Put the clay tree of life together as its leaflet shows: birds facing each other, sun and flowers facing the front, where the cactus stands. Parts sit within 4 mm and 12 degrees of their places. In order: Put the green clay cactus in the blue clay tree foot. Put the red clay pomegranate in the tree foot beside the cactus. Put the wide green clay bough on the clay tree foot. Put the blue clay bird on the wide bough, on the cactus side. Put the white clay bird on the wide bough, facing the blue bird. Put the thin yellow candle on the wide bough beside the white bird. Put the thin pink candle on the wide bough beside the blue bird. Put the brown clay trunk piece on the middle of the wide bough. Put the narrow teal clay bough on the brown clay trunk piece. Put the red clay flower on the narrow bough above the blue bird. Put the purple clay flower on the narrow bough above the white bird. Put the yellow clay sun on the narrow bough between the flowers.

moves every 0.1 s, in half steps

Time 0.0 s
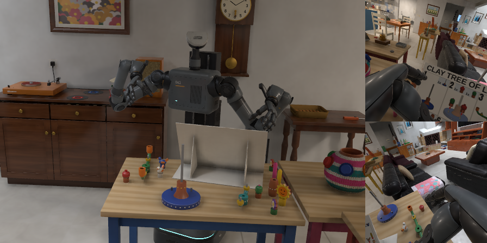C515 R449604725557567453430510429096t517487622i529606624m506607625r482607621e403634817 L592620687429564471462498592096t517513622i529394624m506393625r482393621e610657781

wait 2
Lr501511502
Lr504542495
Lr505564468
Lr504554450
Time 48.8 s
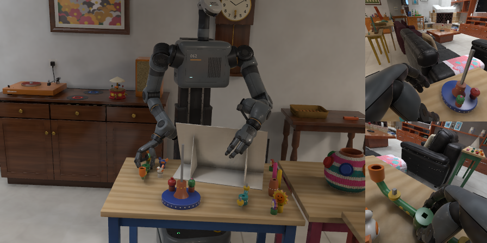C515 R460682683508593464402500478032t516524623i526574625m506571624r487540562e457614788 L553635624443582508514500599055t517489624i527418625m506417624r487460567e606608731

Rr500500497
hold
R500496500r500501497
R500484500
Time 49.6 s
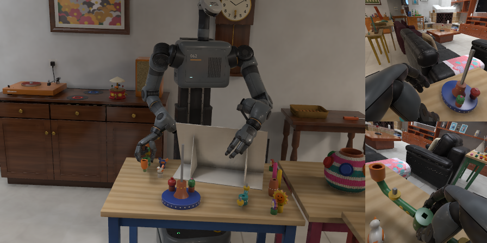C515 R461670681511593464405500470032t516524623i526574625m506571624r487541557e454612790 L553635624443582508514500599055t517489624i527418625m506417624r487460567e606608731

R526396451500454500500t505532489i498480495m500486495r500502499e446492477
R532396438498452499500e446500456
R536402434498452499500e447506439
R539406431500450500500e449508421
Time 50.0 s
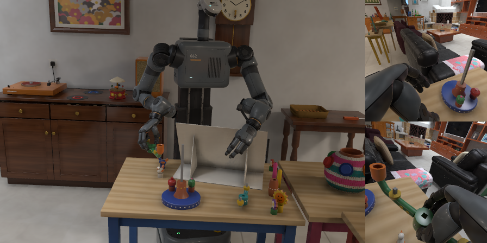C515 R468649669523592470420500440031t516524623i526573625m506570624r486543556e442612782 L553635624443582508514500599055t517489624i527418625m506417624r487460567e606608731

R540410426500450500500e451506407
R544414422498452499500e458502395
R545418417498452499500t505530489i498482495m500488495e465498385
R546420413497452500500e473492379
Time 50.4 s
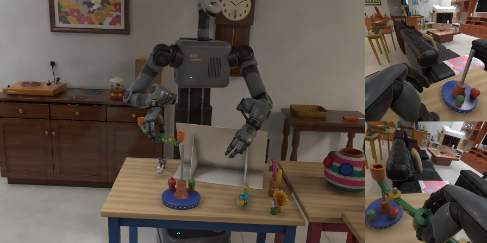C515 R477631652533592480447500415031t517524623i526573625m506570624r486543556e433613759 L553635624443582508514500599055t517489624i527418625m506417624r487460567e606608731

R546426413497452500500e480486377
R550432408498452499500t504529490m500488496e490476375
R553440405500452500500
R554448401498452499500
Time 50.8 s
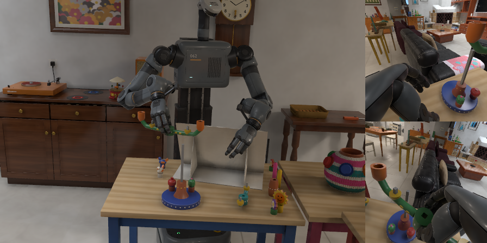C515 R488617633537593493481500402031t517524623i526574625m506570624r486543556e431608732 L553635624443582508514500599055t517489624i527418625m506417624r487460567e606608731

R555460400498454499500
R551480404500458497500
R545500417500464497500
R530518444498474499500
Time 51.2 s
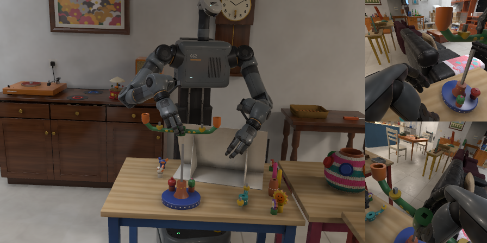C515 R499613614538592506514501401031t517524623i526574625m506570624r486543556e436600710 L553635624443582508513500599055t517489624i527418625m506417624r487460567e606608731

R515524471498484499500
R504518490498492499500t504528491m500489496
hold
hold
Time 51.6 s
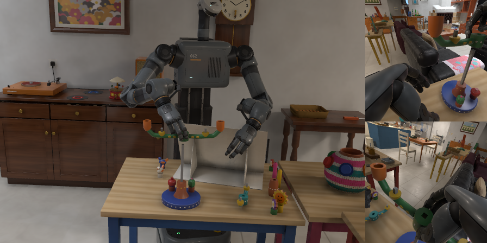C515 R501616610538592509522500402031t517524623i526574625m506570624r486543556e439599707 L553635624443582508514500599055t517489624i527418625m506417624r487460567e606608731

hold
hold
R500504500499500502500
R500508500
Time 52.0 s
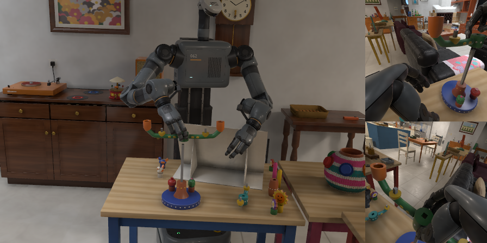C515 R501617610538592508522500402031t517524623i526573625m506570624r486543556e439599707 L553635624443582508514500599055t517489624i527418625m506417624r487460567e606608731

R500510500500500503500
R498508499500498503500
R498508499500498503500
R498508499500498503500
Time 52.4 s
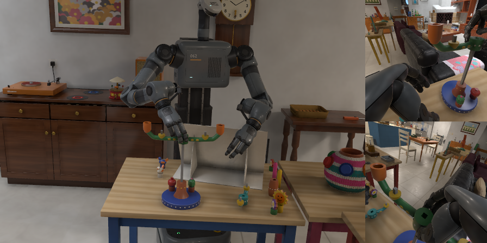C515 R501619610536593509523500403031t517524623i526573625m506570624r486543556e439599707 L553635624443582508514500599055t517489624i527418625m506417624r487460567e606608731

R500508500
R502510501
R500510503
R499510502
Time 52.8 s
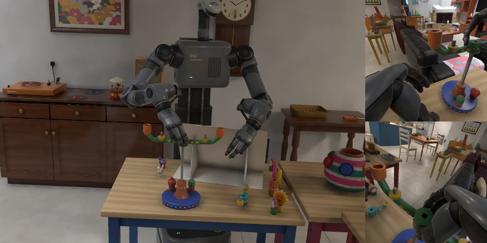C515 R501622610535593509523500403031t517524623i526573625m506570624r486543556e439600707 L553635624443582508514500599055t517489624i527418625m506417624r487460567e606608731

R500508500
R500508500
hold
hold
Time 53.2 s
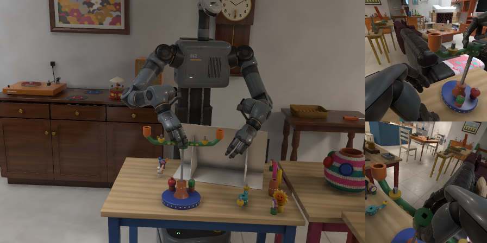C515 R501624609535593509523500403031t517524623i526573625m506570624r486543556e439600707 L553635624443582508514500599055t517489624i527418625m506417624r487460567e606608731

hold
hold
hold
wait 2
R500518503
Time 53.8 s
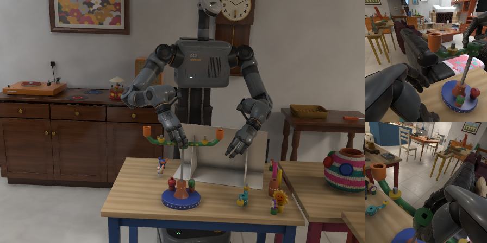C515 R501624609535593509523500403031t517524623i526573625m506570624r486543556e439600707 L553635624443582508514500599055t517489624i527418625m506417624r487460567e606608731

R500540503
R500554500
R500556500
R499558502
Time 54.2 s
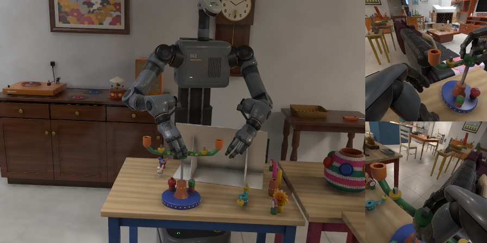C515 R501636610535593509524501403031t517524623i526573625m506570624r486543556e441603710 L553635624443582508514500599055t517489624i527418625m506417624r487460567e606608731

R500556503
R500556500
R499556502
R499558502
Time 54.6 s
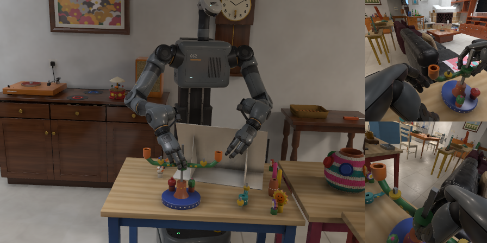C515 R501649610535593509524501403031t517524623i526573625m506570624r486543556e443606712 L553635624443582508514500599055t517489624i527418625m506417624r487460567e606608731

R500556500
R500552500
R499544502
R499532502
